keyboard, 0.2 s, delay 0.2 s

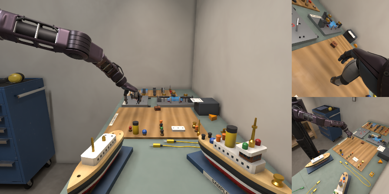R -78 268 910, 2 100 0, 99 -2 17, 51, tips 13 8 104, 20 71 106, 5 72 106, -9 34 55, -18 33 50. Base. Camera 357, 0 26 97, 100 1 0

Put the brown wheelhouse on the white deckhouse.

> d3 f2 w2 B 42 -18 -0.1
